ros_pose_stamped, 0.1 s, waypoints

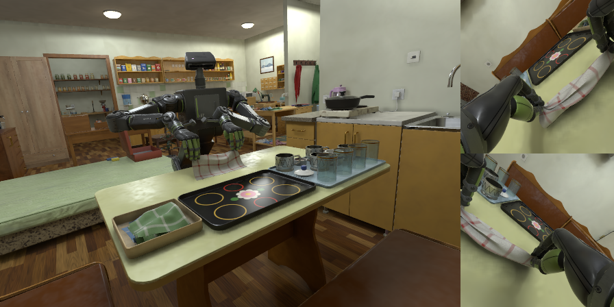R 510 -263 83, 32 6 -95, 92 20 32, 0, tips 15 38 125, 20 51 126, 4 50 126, -12 47 122, -28 49 109. L 493 -66 83, 31 -2 -95, -95 7 -31, 0, tips 12 -37 124, 21 -47 124, 4 -50 125, -13 -47 122, -28 -49 109. Base. Camera 1462 -619 328, -85 47 -23, 50 87 -7
right_pose: {position: {x: 0.5099, y: -0.2629, z: 0.0828}, orientation: {x: 0.619, y: 0.768, z: 0.123, w: 0.108}}
right_gripper: {position: 0.0000}
right_thumb: {thumb_x: 0.0150, thumb_y: 0.0381, thumb_z: 0.1247}
right_index: {index_x: 0.0203, index_y: 0.0513, index_z: 0.1258}
right_middle: {middle_x: 0.0044, middle_y: 0.0504, middle_z: 0.1259}
right_ring: {ring_x: -0.0125, ring_y: 0.0475, ring_z: 0.1220}
right_little: {little_x: -0.0280, little_y: 0.0493, little_z: 0.1095}
left_pose: {position: {x: 0.4928, y: -0.0665, z: 0.0831}, orientation: {x: -0.672, y: 0.723, z: -0.117, w: 0.108}}
left_gripper: {position: 0.0000}
left_thumb: {thumb_x: 0.0121, thumb_y: -0.0371, thumb_z: 0.1242}
left_index: {index_x: 0.0213, index_y: -0.0466, index_z: 0.1243}
left_middle: {middle_x: 0.0038, middle_y: -0.0504, middle_z: 0.1251}
left_ring: {ring_x: -0.0127, ring_y: -0.0473, ring_z: 0.1216}
left_little: {little_x: -0.0279, little_y: -0.0489, little_z: 0.1087}
base: {forward: 0.0000, left: 0.0000, turn_left: 0.000}

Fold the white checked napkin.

right_pose: {position: {x: 0.5123, y: -0.2634, z: 0.0860}, orientation: {x: 0.619, y: 0.767, z: 0.127, w: 0.111}}
right_thumb: {thumb_x: 0.0167, thumb_y: 0.0568, thumb_z: 0.1178}
right_index: {index_x: 0.0203, index_y: 0.0414, index_z: 0.1223}
right_middle: {middle_x: 0.0043, middle_y: 0.0447, middle_z: 0.1234}
right_ring: {ring_x: -0.0125, ring_y: 0.0474, ring_z: 0.1221}
right_little: {little_x: -0.0279, little_y: 0.0493, little_z: 0.1095}
left_pose: {position: {x: 0.4962, y: -0.0659, z: 0.0864}, orientation: {x: -0.673, y: 0.723, z: -0.117, w: 0.109}}
left_thumb: {thumb_x: 0.0165, thumb_y: -0.0560, thumb_z: 0.1173}
left_index: {index_x: 0.0198, index_y: -0.0379, index_z: 0.1205}
left_middle: {middle_x: 0.0039, middle_y: -0.0466, middle_z: 0.1227}
left_ring: {ring_x: -0.0127, ring_y: -0.0478, ring_z: 0.1215}
left_little: {little_x: -0.0278, little_y: -0.0498, little_z: 0.1097}
base: {forward: -0.0007, left: 0.0003, turn_left: 0.000}
